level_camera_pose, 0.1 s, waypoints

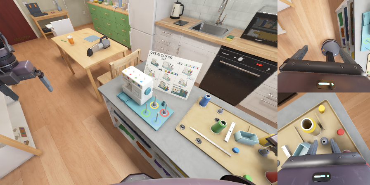R 723 655 169, 38 91 13, 32 0 -95, 42. L -422 332 295, 0 100 -4, 92 1 38, 110. Base. Head -6 48. Camera 730, 0 75 66, 100 0 0
R681664292538591513532500405042 L394583324500600496592501538110 B500500500 E500500

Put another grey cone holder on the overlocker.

R680664292 L394583324501600496592501538110
